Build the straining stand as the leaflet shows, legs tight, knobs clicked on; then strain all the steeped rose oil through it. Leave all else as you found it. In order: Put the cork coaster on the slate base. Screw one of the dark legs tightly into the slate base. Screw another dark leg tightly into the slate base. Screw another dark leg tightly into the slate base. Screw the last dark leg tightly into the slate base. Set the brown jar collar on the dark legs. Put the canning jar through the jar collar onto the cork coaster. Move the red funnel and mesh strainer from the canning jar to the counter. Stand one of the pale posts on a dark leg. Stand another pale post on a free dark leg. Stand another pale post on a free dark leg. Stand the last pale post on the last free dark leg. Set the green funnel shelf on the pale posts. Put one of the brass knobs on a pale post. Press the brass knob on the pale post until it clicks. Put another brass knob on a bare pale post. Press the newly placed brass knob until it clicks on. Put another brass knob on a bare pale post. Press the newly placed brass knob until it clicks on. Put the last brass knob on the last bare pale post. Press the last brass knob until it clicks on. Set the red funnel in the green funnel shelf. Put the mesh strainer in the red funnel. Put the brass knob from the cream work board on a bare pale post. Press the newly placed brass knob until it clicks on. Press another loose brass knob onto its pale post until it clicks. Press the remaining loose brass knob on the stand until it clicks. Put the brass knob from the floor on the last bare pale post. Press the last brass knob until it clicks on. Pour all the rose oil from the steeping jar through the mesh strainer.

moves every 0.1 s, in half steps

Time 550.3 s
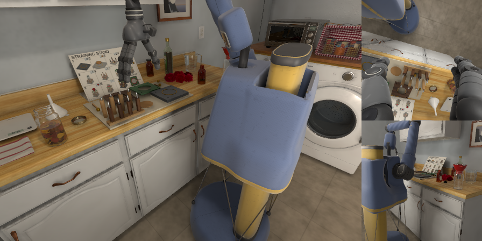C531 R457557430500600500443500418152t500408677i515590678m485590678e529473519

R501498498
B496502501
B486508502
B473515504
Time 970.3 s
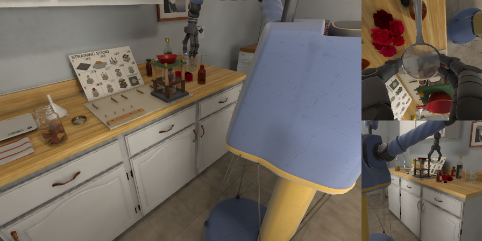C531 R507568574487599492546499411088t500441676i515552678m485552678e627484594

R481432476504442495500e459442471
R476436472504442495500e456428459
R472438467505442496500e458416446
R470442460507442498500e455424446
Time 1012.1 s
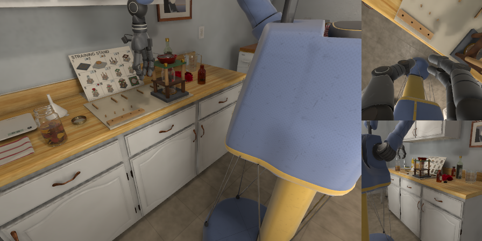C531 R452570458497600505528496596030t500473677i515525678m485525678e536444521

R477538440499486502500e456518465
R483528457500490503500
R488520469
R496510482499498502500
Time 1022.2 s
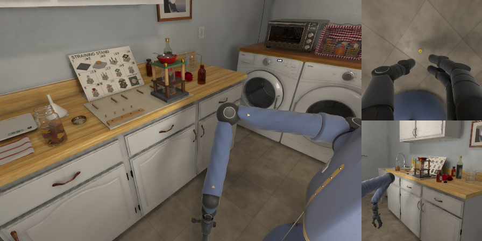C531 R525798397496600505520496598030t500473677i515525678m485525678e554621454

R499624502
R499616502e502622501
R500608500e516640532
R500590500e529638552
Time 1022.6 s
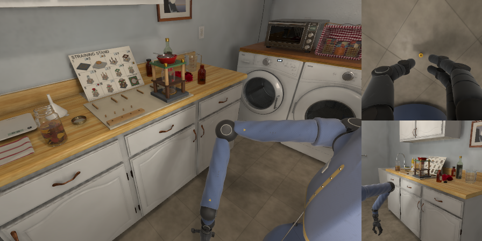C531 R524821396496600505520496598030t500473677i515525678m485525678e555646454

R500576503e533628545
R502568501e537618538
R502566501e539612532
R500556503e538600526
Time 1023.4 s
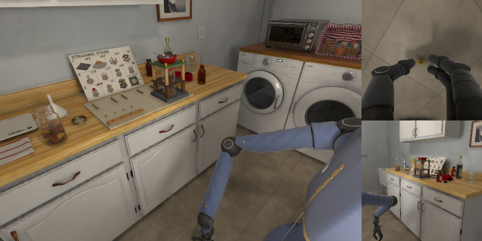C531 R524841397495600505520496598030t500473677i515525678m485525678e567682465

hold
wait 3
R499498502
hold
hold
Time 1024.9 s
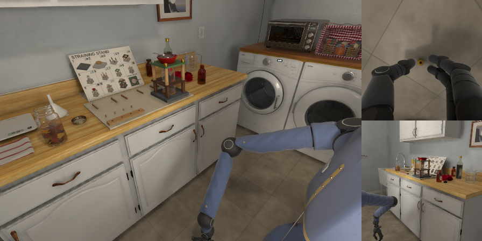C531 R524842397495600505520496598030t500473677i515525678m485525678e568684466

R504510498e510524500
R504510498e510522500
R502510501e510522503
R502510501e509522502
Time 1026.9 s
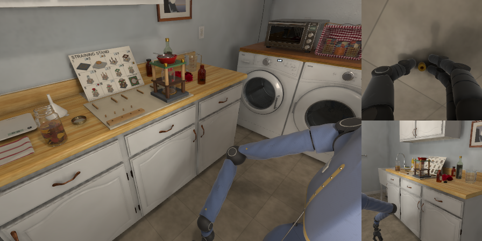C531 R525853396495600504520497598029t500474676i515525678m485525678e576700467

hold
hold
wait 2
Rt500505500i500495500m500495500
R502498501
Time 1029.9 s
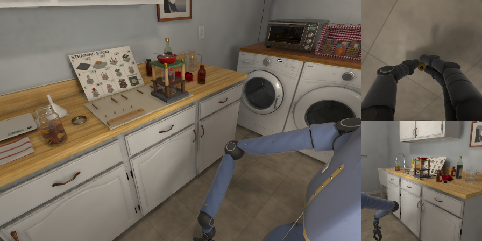C531 R526842398495600505520497598005t500484676i515505676m485517678e574694471

R510396520501498498500
R514388525
R514384525
R514384531
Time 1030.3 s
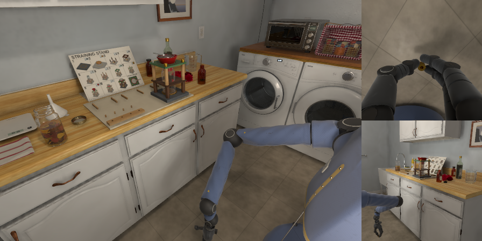C531 R529819403494600505519496598005t500484676i515505676m485517678e573679483

R516384532
R518386536
R520388537500498497500
R523390542
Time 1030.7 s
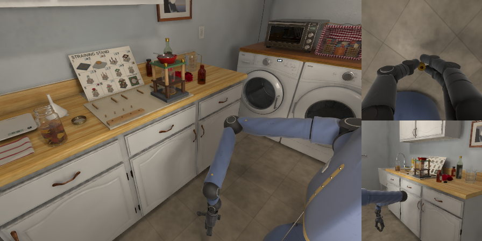C531 R533796411495600505518497598005t500484676i515505676m485517678e575663495

R525392546
R525394549
R525394549501498498500
R527394550
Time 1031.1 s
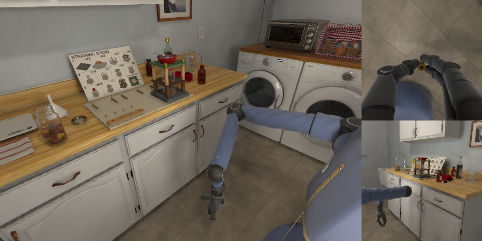C531 R538774421494600505518496598005t500484676i515505676m485517678e581648508

R527394550
R527394550e542420554
R527394550
R527394550500498497500
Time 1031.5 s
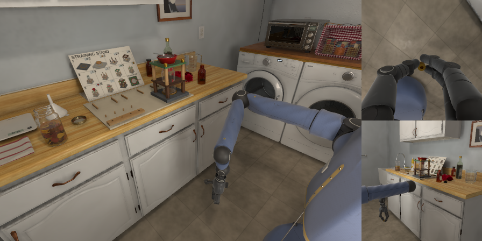C531 R544752432494600505517496598005t500484676i515505676m485517678e590631519

R527394550m500490496
R525394549
R527394550e560426543
R527392550e566420542
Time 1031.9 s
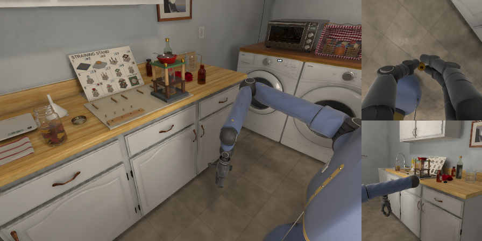C531 R550731443495600504516497599005t500483676i515505676m485516678e602616529

R527394550
R525396549501498498500
R525394549
R525394549
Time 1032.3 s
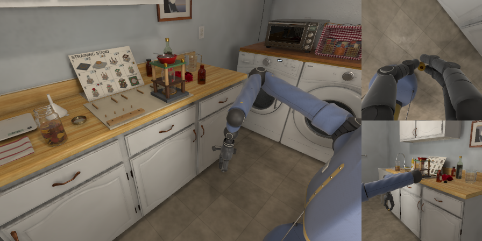C531 R555709454494600504516496599005t500483676i515505676m485516678e617601536

R527400548e575440527
R523408542e571434519
R519422534500498497500e564420505
R514436528e556410492
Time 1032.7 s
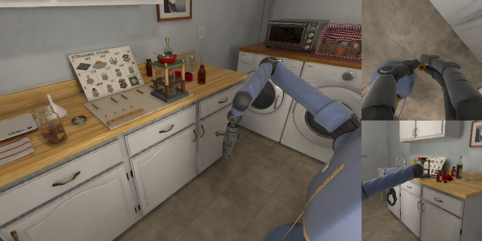C531 R560692462495600504515497599005t500483676i515505676m485516678e631586540

R510452520e545418487
R508466513e536440489
Re518470493
hold
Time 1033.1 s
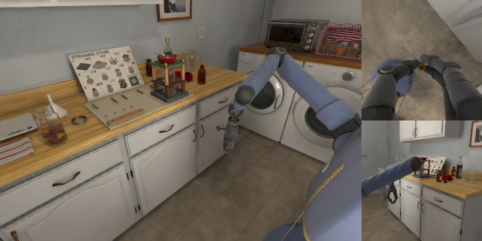C531 R561687465495600504515497599005t500483676i515505676m485516678e638573537

hold
hold
R501496498
R501492498
R501486498e503492502
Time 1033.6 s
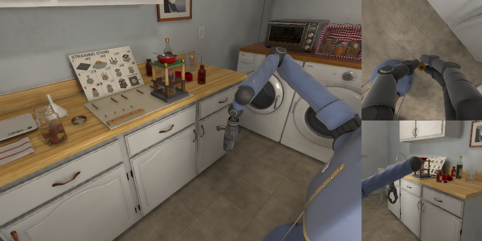C531 R561686465496600504515497599005t500483676i515505676m485516678e638572537

R500480497e502484504
R500472497e502478504
R500468497e502474504
R501460498e502468504
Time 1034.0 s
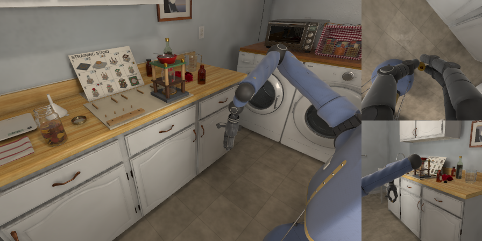C531 R561681465495600504515497599005t500483676i515505676m485516678e638567537

R501454498e502462504
R501448498e505458504
R500446497e506456502
R500450497e505460504
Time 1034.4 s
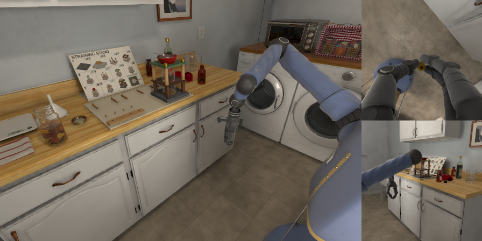C531 R561673465495600504515497599005t500483676i515505676m485516678e639558537

R500456497e502464504
R501460498e502466504
R501458498e502464504
R501454498e502462504
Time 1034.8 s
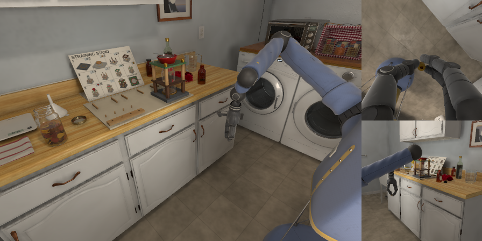C531 R561663465496600504515497599005t500483676i515505676m485516678e639549537

R500454497e502460504
R500456497e502462504
R500456497e503462502
R501460498e502466504
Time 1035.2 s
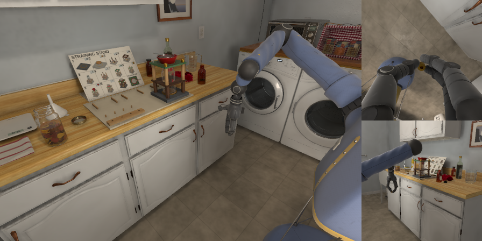C531 R561654465495600504515497599005t500483676i515505676m485516678e639540537

R501456498e502464504
R500454497e502462504
R500456497e503462502
R500458497e503464502
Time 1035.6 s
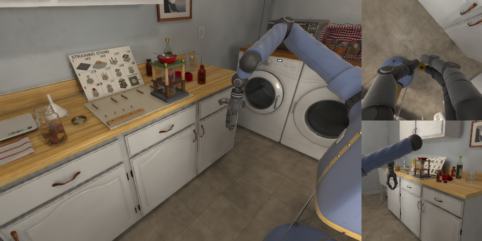C531 R561645465495600504515497599005t500483676i515505676m485516678e639532537

R501460498e504466505
R501458498e502464504
R502458497e502464504
R501456496e502464504
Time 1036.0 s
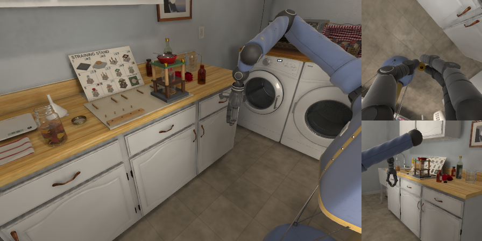C531 R561637465496600504515497599005t500483676i515505676m485516678e639524537

R500456497e502464504
R500456497e502464504
R500458497e502464504
R501454498e505462504
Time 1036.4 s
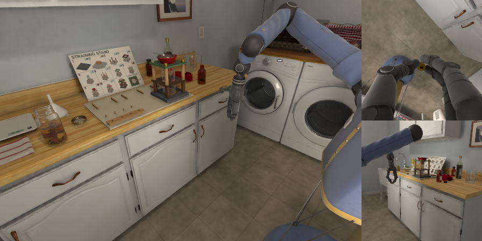C531 R561628465495600504515497599005t500483676i515505676m485516678e639515537

R501458498e504464505
R501456496e502462504
R501454496e503460502
R500454497e505462504
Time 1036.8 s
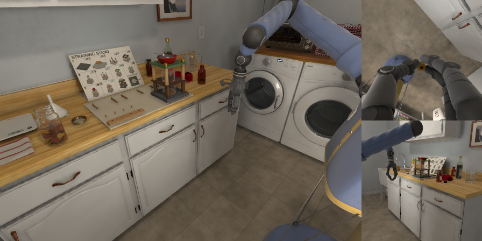C531 R561620465495600504515497599005t500483676i515505676m485516678e639506536

R501458498e504466505
R501458498e504464505
R500456497e502462504
R501454496e502462504
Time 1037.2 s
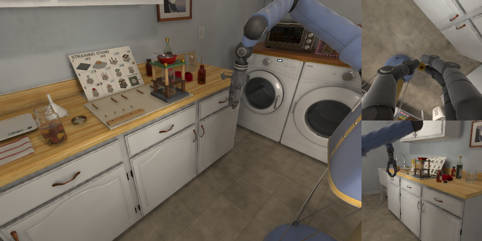C531 R561611465495600504515497599005t500483676i515505676m485516678e639498537

R501454496e502462504
R500454497e505462504
R500460497e504466505
R501460498e504466505
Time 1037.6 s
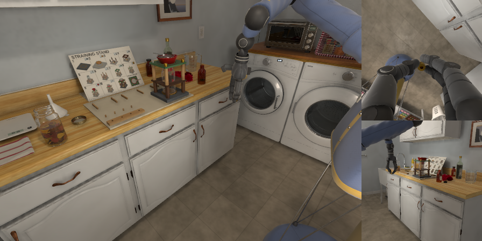C531 R561602465495600504515497599005t500483676i515505676m485516678e639489536

R502458497e504464505
R501456496e505462504
R501460496e502466504
R500462497e502466504
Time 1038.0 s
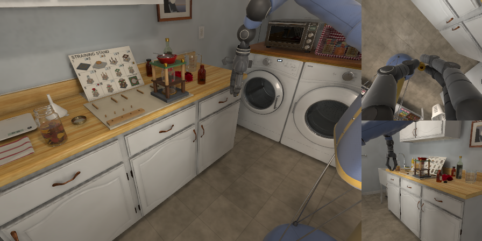C531 R561594465495600504515497599005t500483676i515505676m485516678e639481536

R500466497e501470506
R500470497e501474506
R502478497e501482506
R502484497e504490505
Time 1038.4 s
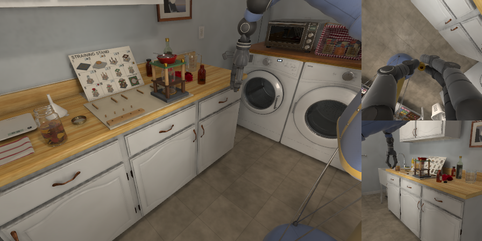C531 R561589465495600504515496599005t500483676i515505676m485516678e638474537

hold
hold
hold
B501502499
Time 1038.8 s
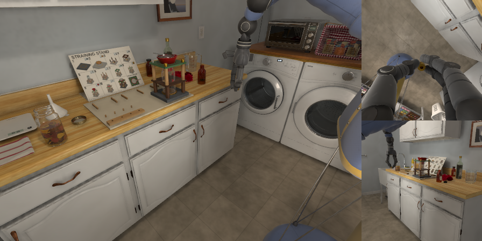C531 R561588465495600504515497599005t500483676i515505676m485516678e638474537

B505506498
B510513495
B516520493
B521527490
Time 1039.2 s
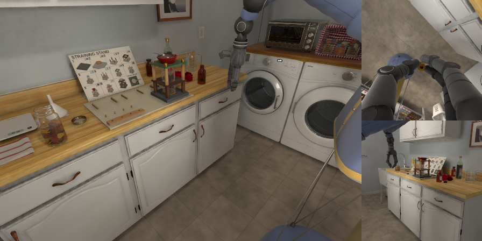C531 R555588465495600504516497599005t500483676i515505676m485516678e634474535

B526532488
B531538485
B536544483
B539548482
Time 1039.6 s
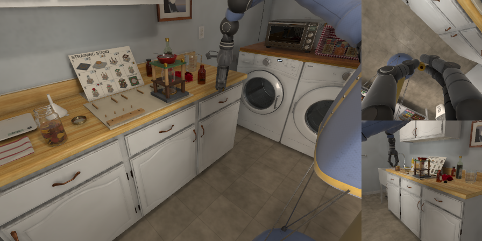C531 R540588463496600504521497598005t500483676i515505676m485516678e622474530

B541551481
B543554480
B545556479
B546557479
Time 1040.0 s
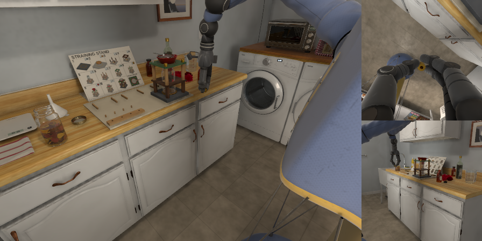C531 R521588462496600505526497597005t500483676i515505676m485516678e605474525

B547557479
B546556479
B545554479
B542552480
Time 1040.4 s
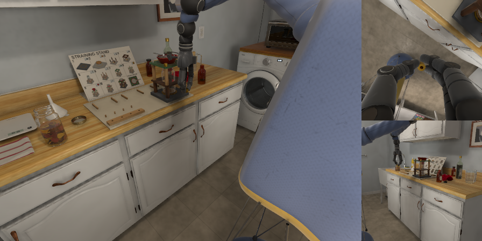C531 R496588463496600505532497595005t500483676i515505676m485516678e587474520

B540549482
B536545484
B532540485
B527534487
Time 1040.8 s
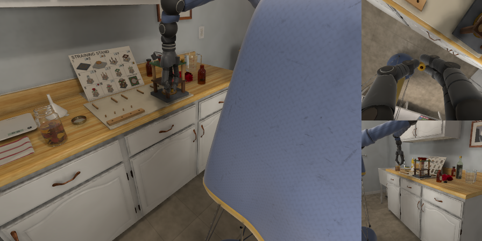C531 R479588464497600505537496593005t500483676i515505676m485516678e572474516

B523528490
B518522492
B512515494
B506508497
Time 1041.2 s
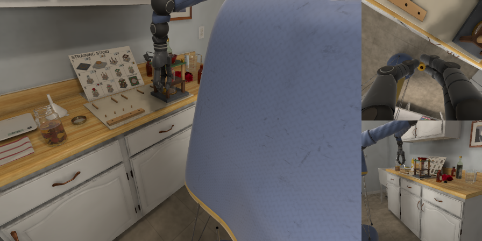C531 R471588465497600505539497592005t500483676i515505676m485516678e564474515

hold
R501496496502500501500
hold
hold
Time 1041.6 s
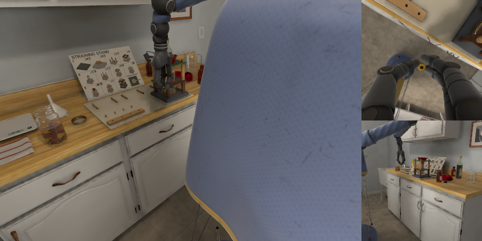C531 R471588465496600506539496592005t500483676i515505676m485516678e563474515

R496500499502500501500
R488508513507502510500e515482494
R477518530514504521500e522484497
R467524548519506532500e530508507
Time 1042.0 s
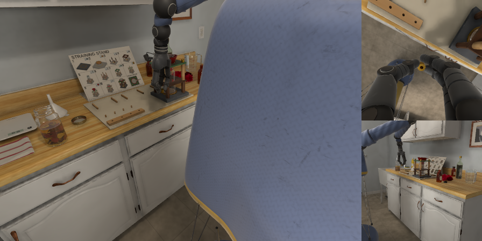C531 R467591469487598512541494591005t500483676i515505676m485516678e565471514

R458530559524508538500e529542524
R453530565527508540500e523564532
R452530564530508540500e512568531
R451530565533508540500e505560526
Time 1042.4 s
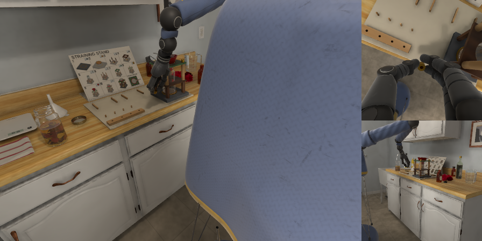C531 R457597484463588531548490587005t500483676i515505676m485516678e568480519

R452528564533508540500
R452528564535508539500
R452530564535508539500
R451534561537508538500e473580520
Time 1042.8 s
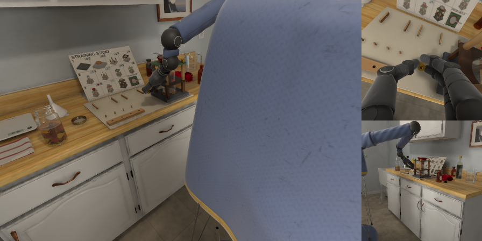C531 R446604498445566551556484581005t500483676i515505676m485516678e564493523

R454536558538508536500e470584517
R461540548536508535500e468578513
R467542540536508532500e441534495
R477542530532508527500e409492474
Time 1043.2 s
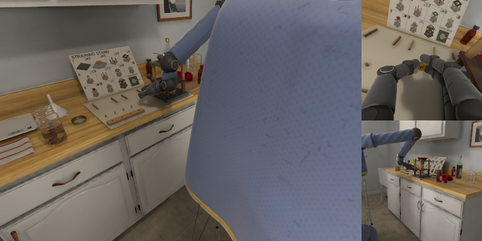C531 R437612509436538567564479574005t500483676i515505676m485516678e554506524

R486540519529506524500
R494538508520504517500
R496530499
R500522497
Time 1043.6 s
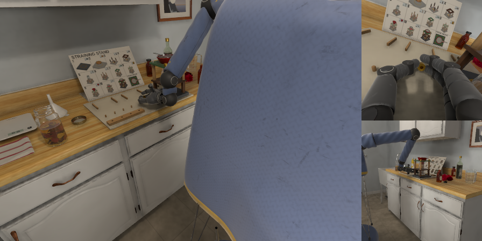C531 R436620511435524572568478570005t500483676i515505676m485516678e536503518

hold
hold
hold
hold
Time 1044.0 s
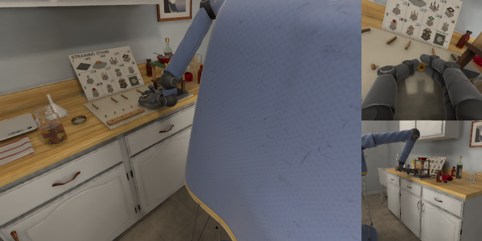C531 R436620512435524572568478570005t500483676i515505676m485516678e535503517

hold
hold
R499496492
R497496490
hold
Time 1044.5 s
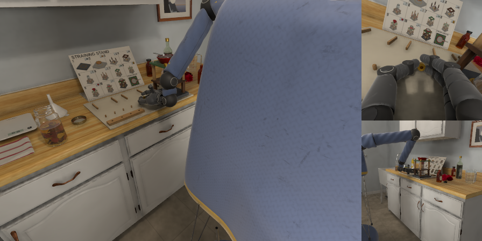C531 R436620511435524572568478570005t500483676i515505676m485516678e536505518

hold
hold
hold
hold
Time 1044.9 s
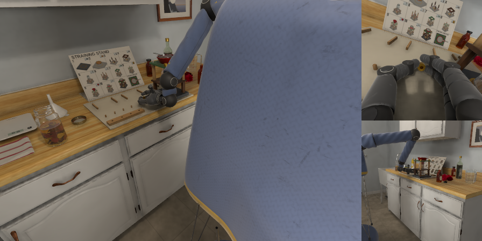C531 R436620511435524572568478570005t500483676i515505676m485516678e536505518

hold
R500500497
R500504497
R499506494
R499506494
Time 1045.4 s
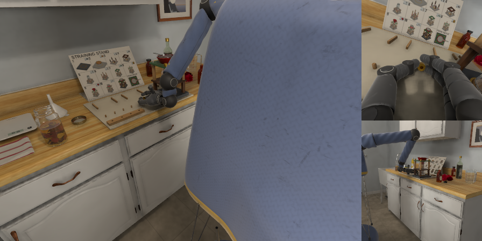C531 R436621511435524572568478570005t500483676i515505676m485516678e534505517

R501506496
R500506497
R500508497
R501496496
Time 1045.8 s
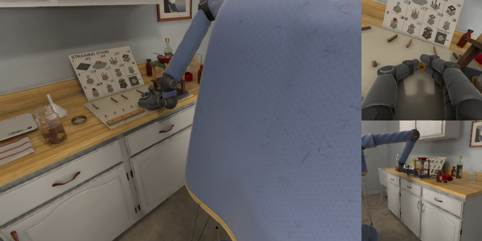C531 R436623511435524572568478570004t500484676i515505676m485516678e532505517

R500494497
hold
R498496496
hold
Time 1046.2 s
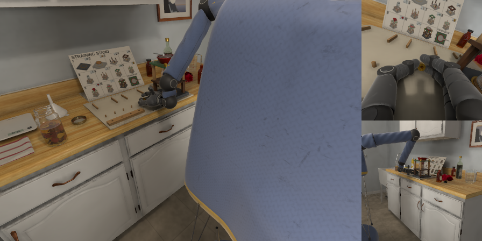C531 R436623511435524572568478570004t500483676i515505676m485516678e533505517

hold
Rt500503499m500493497
Rt500501500m500498499
Rt500499500i500501500m500501500
